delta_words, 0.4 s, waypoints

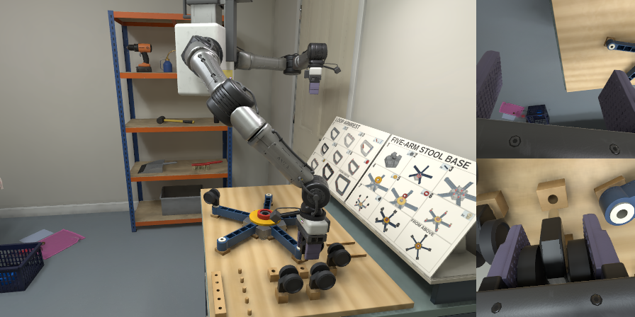R 200 481 717, -4 100 -1, -15 0 99, 49. L 352 95 1403, 0 100 0, -20 0 -98, 94. Base. Camera 1406, 0 29 96, 100 -1 0

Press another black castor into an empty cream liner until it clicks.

R left 9 up 45 away 72 ccw 11 close 10 L right 0 B500500500
